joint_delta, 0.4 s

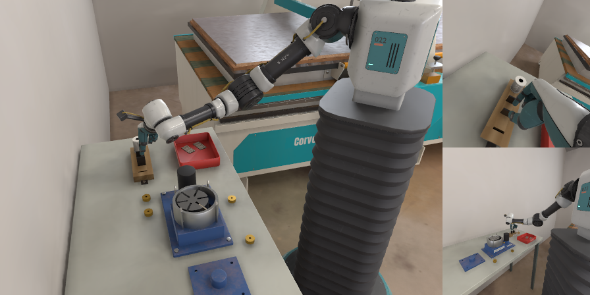R joints 22 40 57 -2 -89 119, 364 -687 88, 17 -16 -97, -68 -73 0, 4, tips 15 33 124, 15 61 125, 7 43 74, -10 40 66, -21 39 60. Torso joints 457. Base. Camera 1114 103 754, -72 -44 -53, -52 86 -1

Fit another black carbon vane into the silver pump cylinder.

R544480407467560494501t500500500i500500500m500500500r500500500l500500500 B500500500
